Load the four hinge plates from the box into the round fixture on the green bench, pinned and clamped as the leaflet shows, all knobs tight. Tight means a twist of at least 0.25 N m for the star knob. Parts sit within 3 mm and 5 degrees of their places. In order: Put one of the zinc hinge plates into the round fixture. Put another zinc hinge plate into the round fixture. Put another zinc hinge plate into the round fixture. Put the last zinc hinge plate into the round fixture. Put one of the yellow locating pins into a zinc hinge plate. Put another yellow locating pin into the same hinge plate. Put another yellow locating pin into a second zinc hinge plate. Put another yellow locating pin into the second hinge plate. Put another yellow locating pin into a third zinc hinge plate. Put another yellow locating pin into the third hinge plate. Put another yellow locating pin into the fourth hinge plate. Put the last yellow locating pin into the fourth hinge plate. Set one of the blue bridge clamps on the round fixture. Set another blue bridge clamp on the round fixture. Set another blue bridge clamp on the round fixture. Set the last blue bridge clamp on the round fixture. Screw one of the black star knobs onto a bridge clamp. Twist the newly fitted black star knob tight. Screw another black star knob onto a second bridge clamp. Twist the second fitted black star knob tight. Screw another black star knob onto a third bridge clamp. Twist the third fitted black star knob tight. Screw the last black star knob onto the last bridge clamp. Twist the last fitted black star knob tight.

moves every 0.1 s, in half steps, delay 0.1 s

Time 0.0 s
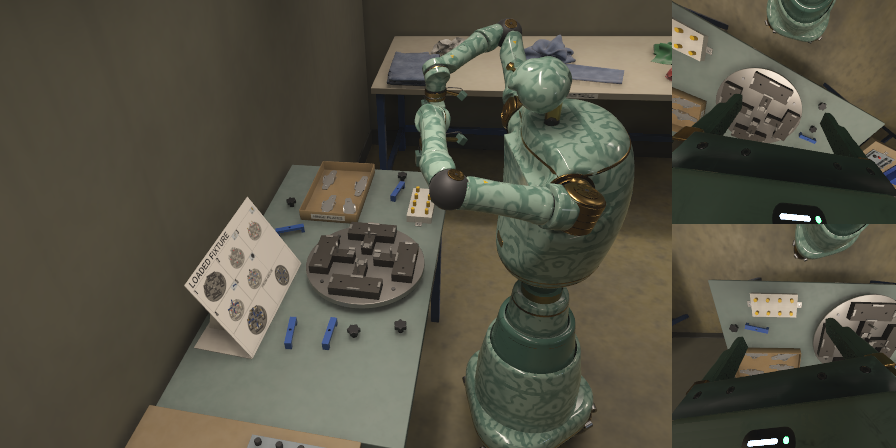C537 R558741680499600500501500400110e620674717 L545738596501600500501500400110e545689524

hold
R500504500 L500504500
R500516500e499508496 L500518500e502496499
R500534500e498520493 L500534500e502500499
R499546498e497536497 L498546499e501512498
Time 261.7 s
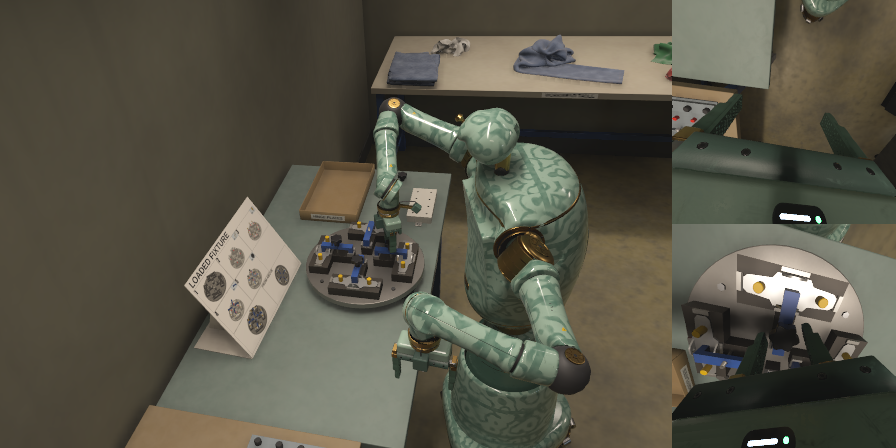C537 R514795606499600500525500403049e524714672 L524773457500600500594500467110e589737432

hold
R500498500500500500460
R500498500500502500460
R500498500500502500465
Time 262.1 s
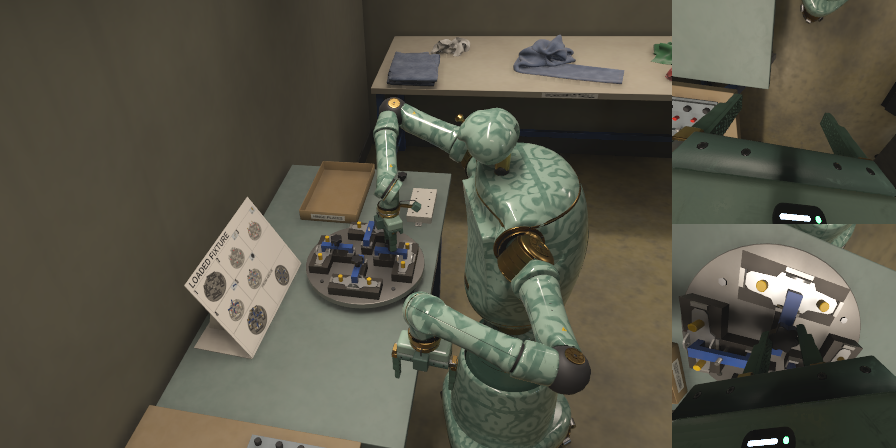C537 R514795606499600500528500404035e524713672 L524773457500600500594500467110e589737432

hold
R500498500500506500500
R500498500500536500500
R500498500500572500500
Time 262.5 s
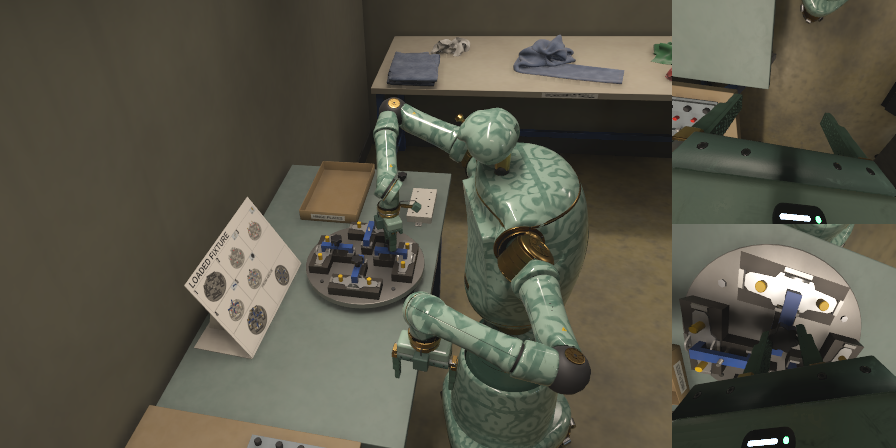C537 R514795606499600500523500403035e524714672 L524773457500600500594500467110e589737432

R500498500500596500500
R500498500500606500500
R500498500500610500500
R500500500500610500500
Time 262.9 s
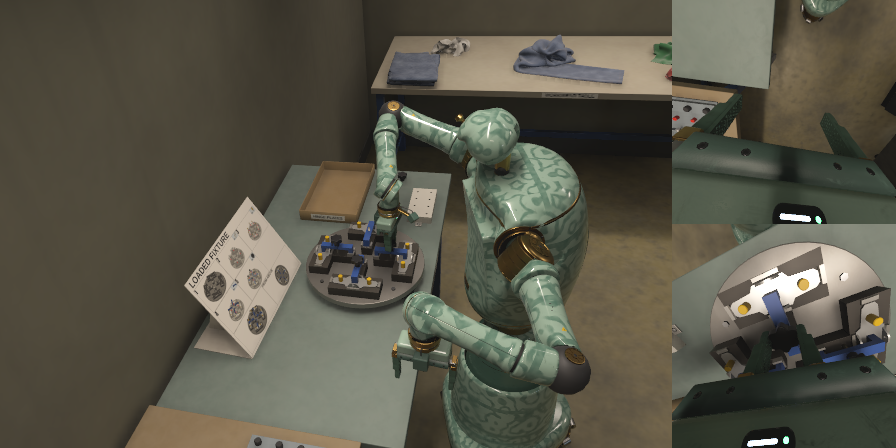C537 R514795606499600500453500412035e523717673 L524773457500600500594500467110e589737432

R500500500500610500500
R500500500500610500500
R500500500500612500500e500514506
R500500500500612500500
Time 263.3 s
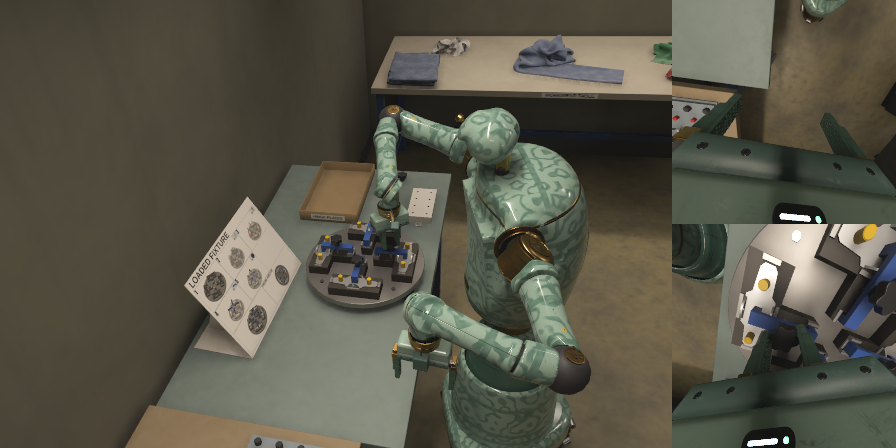C537 R514795606499600500403499475035e523722675 L524773457500600500594500467110e589737432

R500500500500610500500
R500500500500610500500
R500500500500612500500
R500500500500612500500
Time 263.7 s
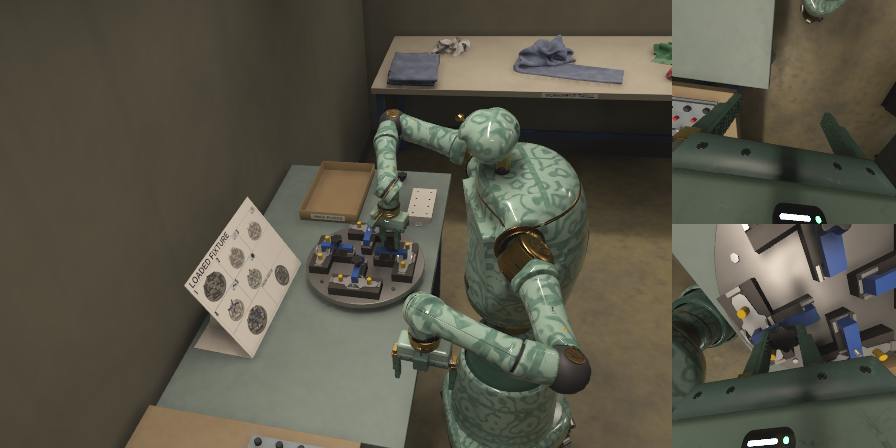C537 R514795606499600500416499555035e523726676 L524773457500600500594500467110e589737432

R500500500500610500500
R500500500500610500500
R500500500500610500500
R500500500500610500500
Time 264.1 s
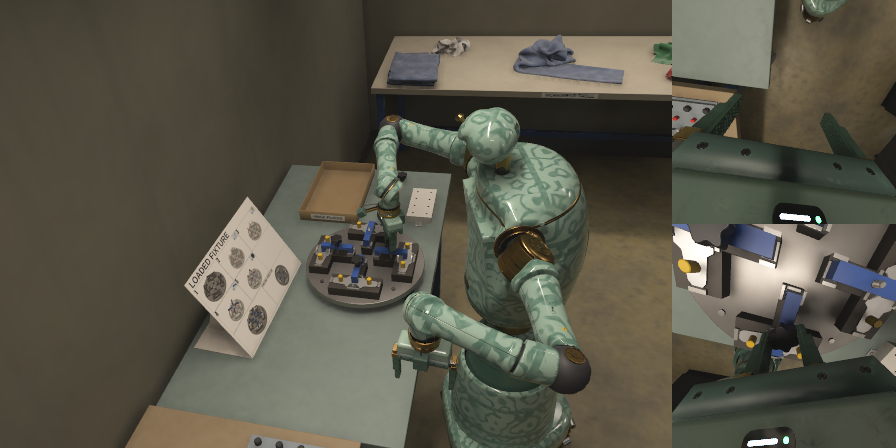C537 R514795606499600500484500599035e523731677 L524773457500600500594500467110e589737432

R500500500500612500500
R500500500500612500500e500520500
R500500500500612500500
R500500500500610500500
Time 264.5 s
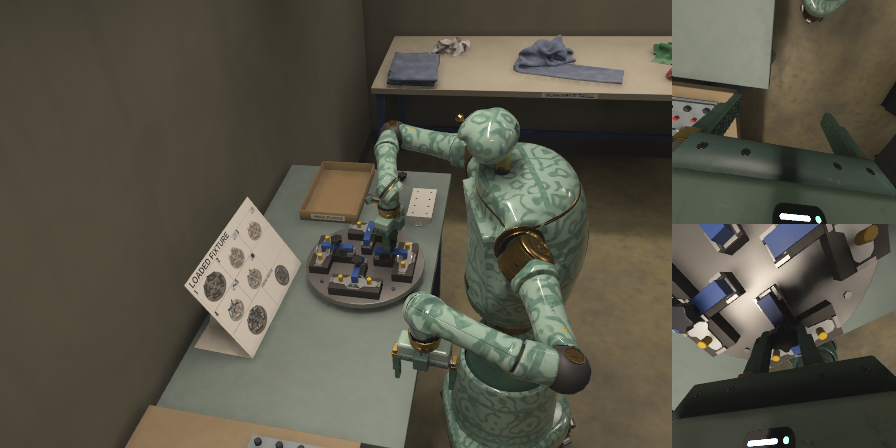C537 R514796606499600500562501578035e524737677 L524773457500600500594500467110e589737432

R500500500500610500500
R500500500500610500500
R500500500500602500500
R500500500500588500500
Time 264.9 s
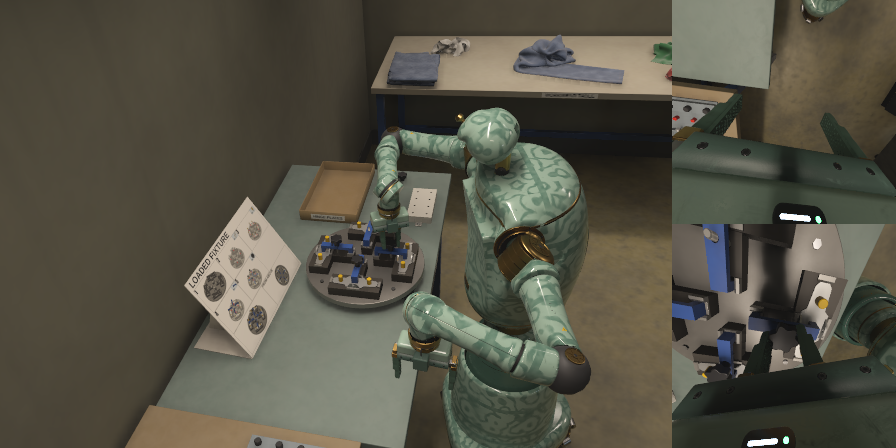C537 R514796606499600500600501508035e524743677 L524773457500600500594500467110e589737432

R500500500500552500500
R500500500500518500500
hold
hold
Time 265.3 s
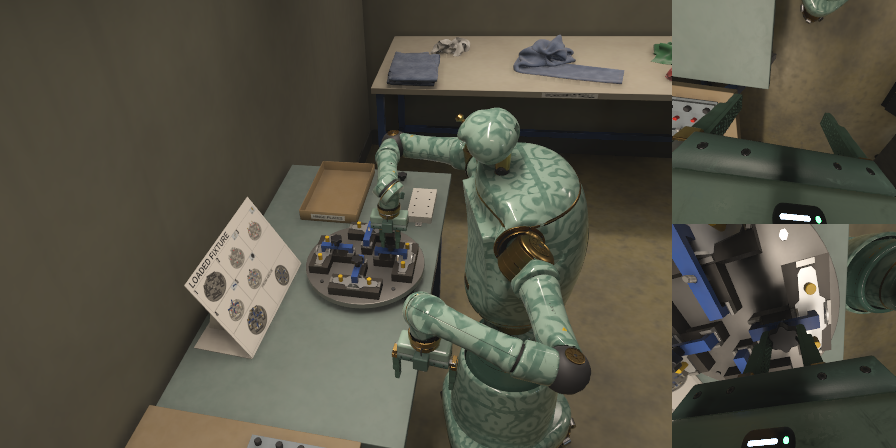C537 R514796606499600500597501476035e524746677 L524773457500600500594500467110e589737432

R500500500500500500515
R500500500500500500513
hold
hold
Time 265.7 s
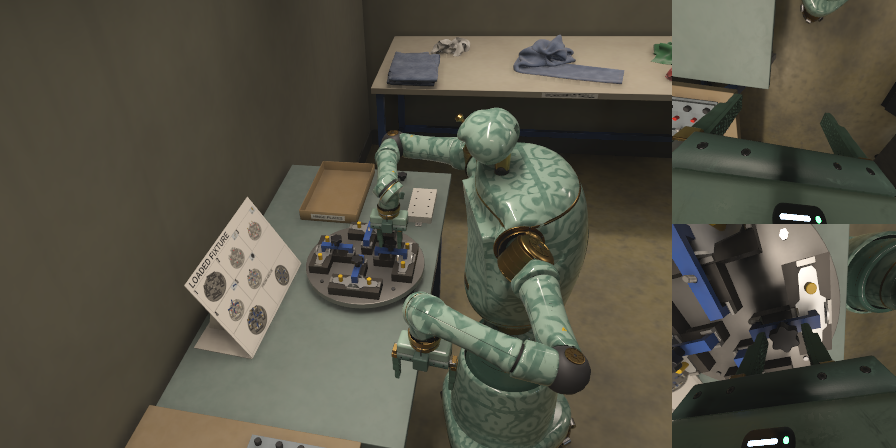C537 R513796606499600500597501476048e524746677 L523773457500600500594500467110e589737432

R502498501500480500500
R502498501500444500500
R502500501500414500500
R500500500500398500500
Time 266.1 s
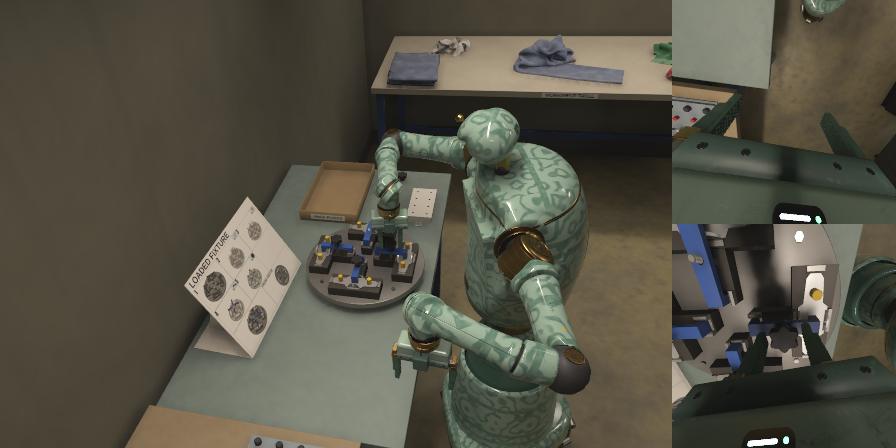C537 R513796606499600500600501503048e524745677 L523773457500600500594500467110e589737432

R500500500500392500500
R502498501500390500500
R502498501500390500500e498464499
R500498500500390500500
